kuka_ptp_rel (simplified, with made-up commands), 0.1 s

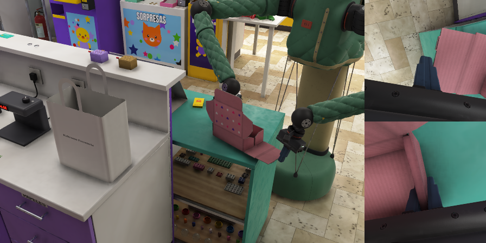R joints 95 27 -122 95 75 -52 85, 836 -66 20, 26 5 -97, -15 -98 -9, 9. L joints 80 48 -97 89 82 -58 33, 890 290 44, 22 -17 -96, -18 -97 14, 0. Torso joints 692. Base. Camera 2070 835 996, -61 -59 -53, -69 72 0

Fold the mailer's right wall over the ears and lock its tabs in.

R: GRIP(6.1)
L: PTP_REL {A1 -0.31, A2 -0.09, A3 -0.21, A4 -0.33, A5 -0.10, A6 0.48, A7 -0.16}
